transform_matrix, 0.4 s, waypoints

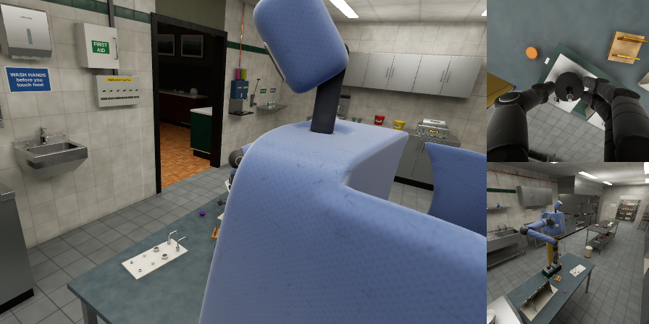R 588 -418 174, 0 0 -100, 61 -79 0, 45, tips 0 -34 176, 15 34 178, -15 34 178. Base. Camera -133 421 921, 60 -72 -34, -75 -66 8
matrix: 0.793 0.610 -0.001 0.588 0.610 -0.793 0.001 -0.418 0.000 -0.002 -1.000 0.174; gripper: 0.045; thumb: 0.000 -0.034 0.176; index: 0.015 0.034 0.178; middle: -0.015 0.034 0.178
base: 0.000 0.000 0.000

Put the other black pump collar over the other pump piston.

matrix: 0.792 0.610 0.001 0.587 0.610 -0.792 0.002 -0.417 0.002 -0.001 -1.000 0.171; gripper: 0.030; thumb: 0.000 -0.009 0.168; index: 0.015 0.015 0.173; middle: -0.015 0.014 0.173
